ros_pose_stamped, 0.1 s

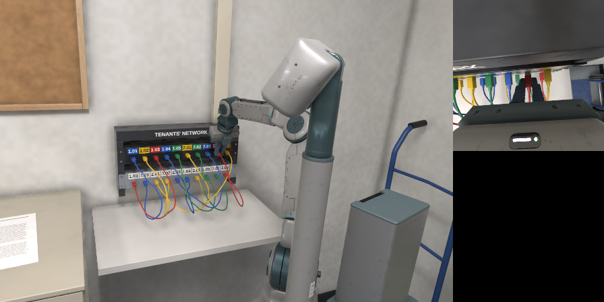R 656 -213 231, 41 -11 -91, -29 -96 -1, 13. Base. Camera -416 627 660, 74 -61 -30, -62 -78 5
pose: {position: {x: 0.6561, y: -0.2129, z: 0.2315}, orientation: {x: 0.966, y: -0.142, z: 0.215, w: 0.028}}
gripper: {position: 0.0128}
base: {forward: 0.0000, left: 0.0000, turn_left: 0.000}

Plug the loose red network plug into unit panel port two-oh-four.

pose: {position: {x: 0.6625, y: -0.2150, z: 0.2313}, orientation: {x: 0.965, y: -0.142, z: 0.220, w: 0.028}}
gripper: {position: 0.0000}
base: {forward: 0.0001, left: 0.0000, turn_left: 0.000}
